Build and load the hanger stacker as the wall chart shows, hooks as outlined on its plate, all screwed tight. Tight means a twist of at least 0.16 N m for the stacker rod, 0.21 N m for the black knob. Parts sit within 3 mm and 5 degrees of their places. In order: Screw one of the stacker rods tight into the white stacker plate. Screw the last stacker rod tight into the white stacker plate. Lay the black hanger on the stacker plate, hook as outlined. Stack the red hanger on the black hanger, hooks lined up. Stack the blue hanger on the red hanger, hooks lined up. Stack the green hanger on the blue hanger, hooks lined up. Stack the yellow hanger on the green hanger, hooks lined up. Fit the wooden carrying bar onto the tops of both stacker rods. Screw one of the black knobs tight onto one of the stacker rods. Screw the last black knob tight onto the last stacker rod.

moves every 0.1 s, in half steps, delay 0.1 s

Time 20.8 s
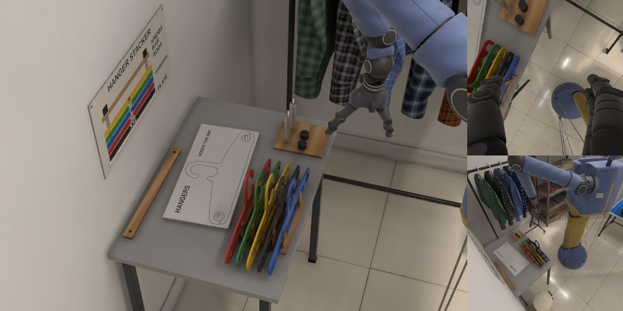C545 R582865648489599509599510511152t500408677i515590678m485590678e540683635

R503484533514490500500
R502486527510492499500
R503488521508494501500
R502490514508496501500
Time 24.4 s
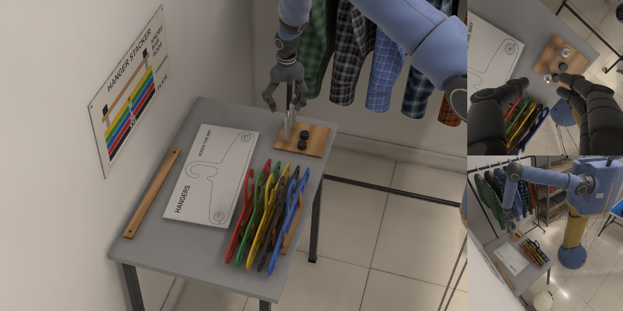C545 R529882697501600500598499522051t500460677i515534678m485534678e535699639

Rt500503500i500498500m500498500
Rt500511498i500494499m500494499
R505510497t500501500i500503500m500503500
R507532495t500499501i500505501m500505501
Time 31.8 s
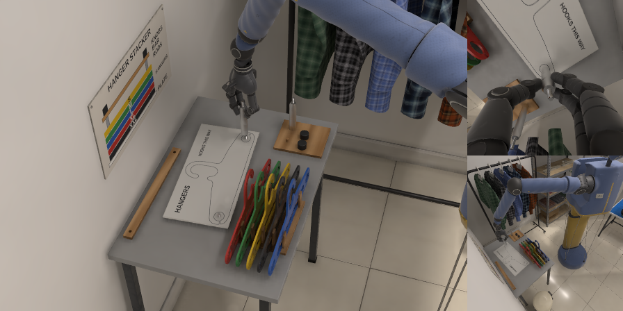C545 R494893702500600500439499579012t500484676i515519678m485517678e523719634

hold
hold
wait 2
R502502498
R504506499
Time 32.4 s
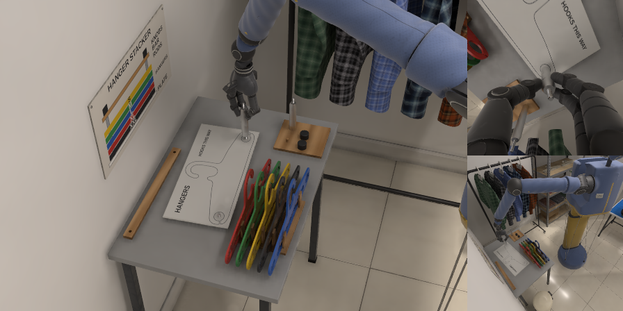C545 R495894702500600500439499579012t500484676i515519678m485517678e523720634

R504508501
R502506500
R504496499t500524488i500477490m500480491
hold
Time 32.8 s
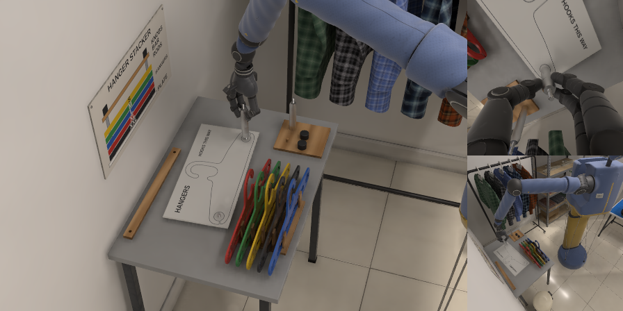C545 R495896702500600501439499579011t500485675i515519678m485518677e524721635

R500492498
hold
R502494498
hold
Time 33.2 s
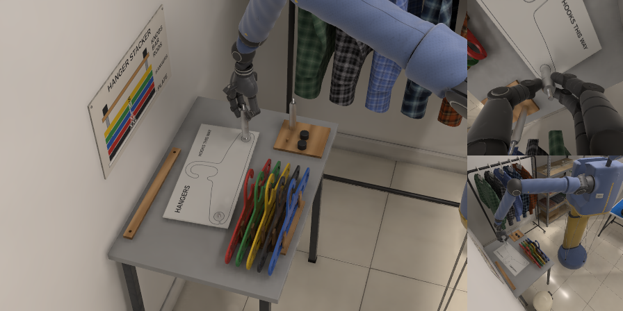C545 R495896702500600500439499579011t500485676i515519678m485517677e524721634

hold
R502498498
R502502498
R502502498
hold
R502502500
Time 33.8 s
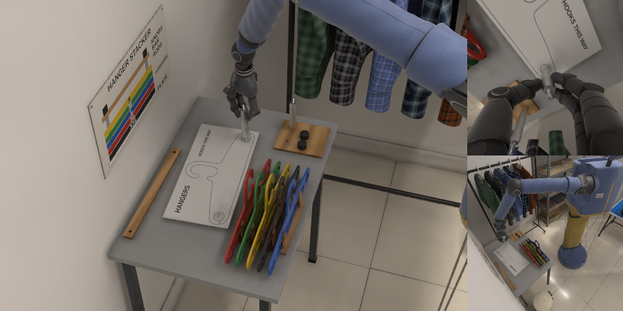C545 R495896702499600501439499579011t500485676i515519678m485517677e524721634

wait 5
R504498499
hold
R502496500
R503494496
hold
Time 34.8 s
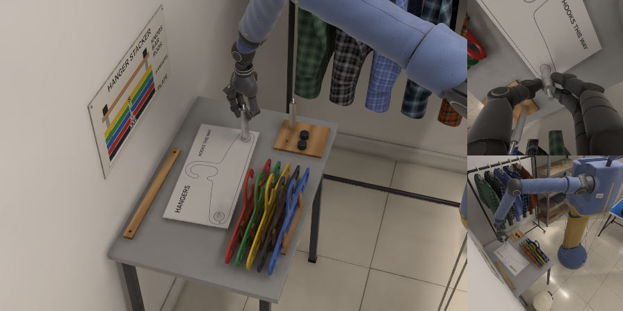C545 R495896702500600500439499579011t500485676i515519678m485517677e524721634

R500494498
R500492500
R500492500t500523489
R502496500
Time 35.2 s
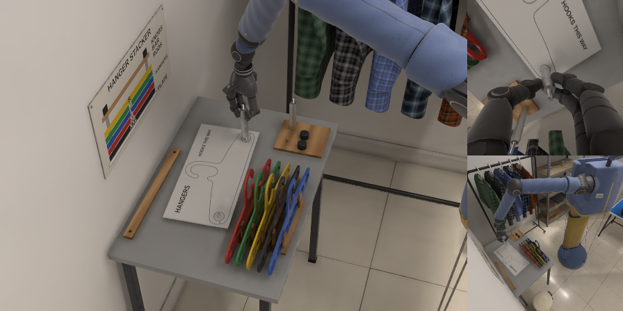C545 R494895702500600500439499579011t500485676i515519678m485517677e524721634

hold
R502500500
hold
R502498498
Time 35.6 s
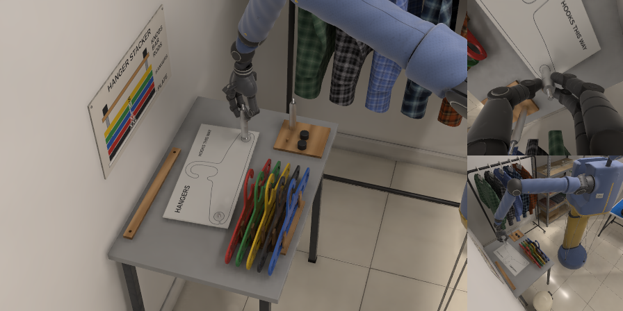C545 R494896702500600500439499579011t500484676i515519678m485517677e524721634

R504498499
R504500499
hold
R504498499
R504496501
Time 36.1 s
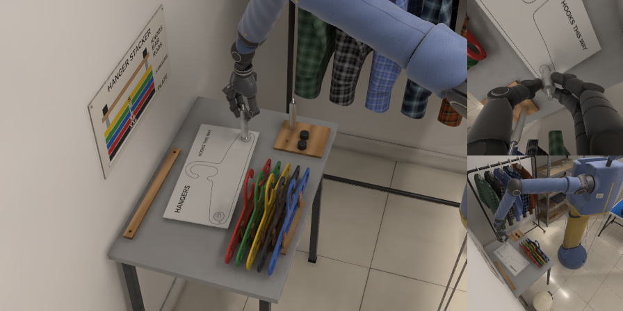C545 R494896702499600501439499579011t500484676i515519678m485517677e524721634

R504494503
R504496503
R504494501
R506492499
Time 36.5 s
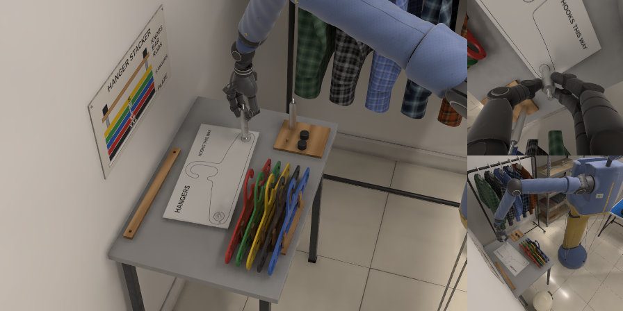C545 R494896703500600500439499579011t500484676i515519678m485517677e524721635

R504494499
hold
R502500498
hold
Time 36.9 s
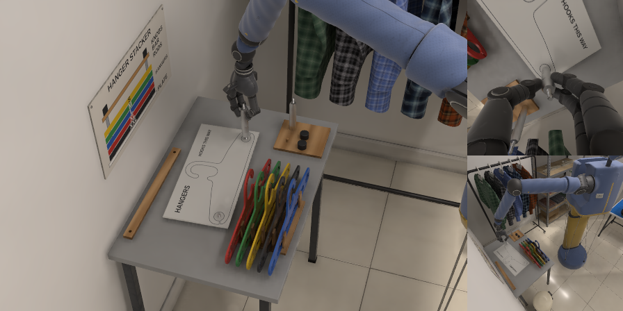C545 R495896702500600500439499579011t500484676i515519678m485517677e524721634

hold
R502498500
hold
R502500498
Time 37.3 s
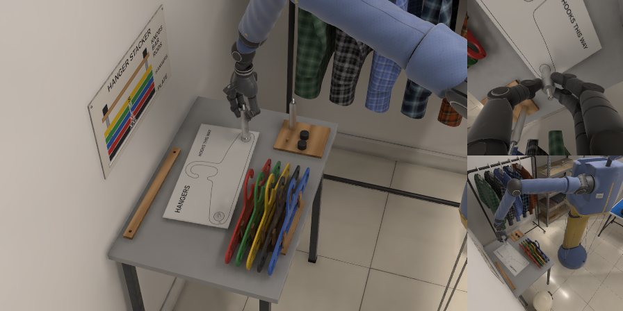C545 R495896702500600500439499579011t500484676i515519678m485517677e524721635

hold
R502500498
hold
R504498501
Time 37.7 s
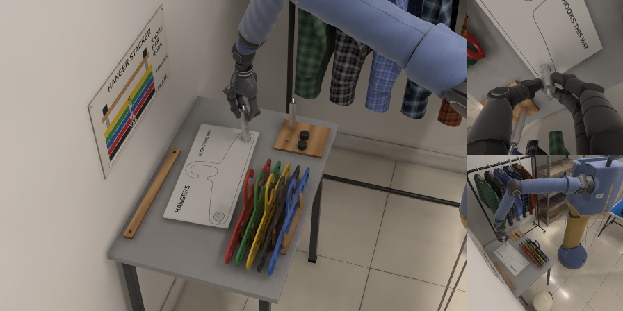C545 R495897702500600500439499579011t500484676i515519678m485517677e524722635

R502498500
R502500498
Ri500476489
R500498500t500527486i500481492m500482492
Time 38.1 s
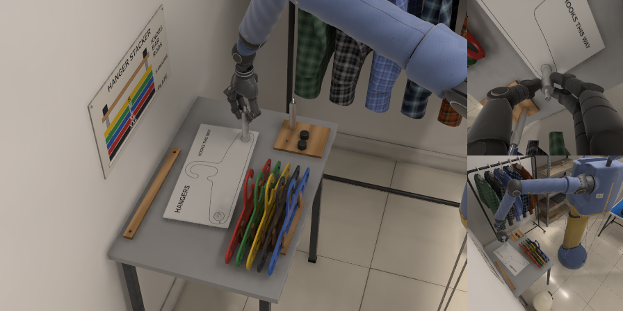C545 R495898702500600500439500579011t500483676i515518677m485516677e524723635

hold
R500500500500498502500
R502502500
hold
R502500498
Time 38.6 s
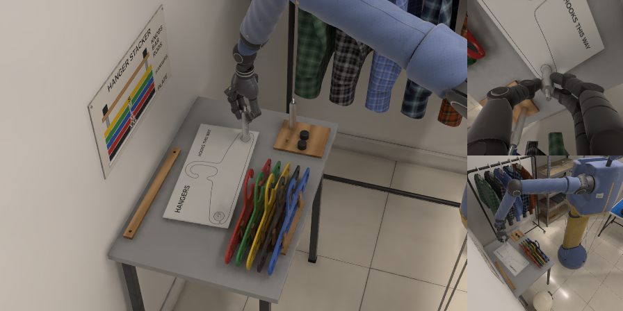C545 R495898702499600500438499578011t500483676i515518677m485516677e524723635

R502500498500500502500
hold
R502496498
hold
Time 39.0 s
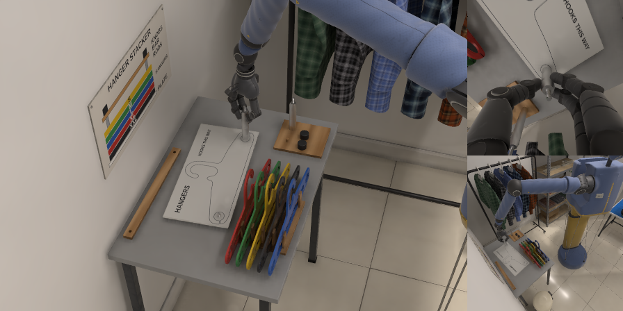C545 R495898702498600500438499579011t500484676i515518677m485516677e524723635

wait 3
R502496498500504500500
R502496498500528500500t500523489i500482493m500484494
R500496498500556498500t500521490i500484494m500486494
R498496498500582498500t500519492i500486495m500487495
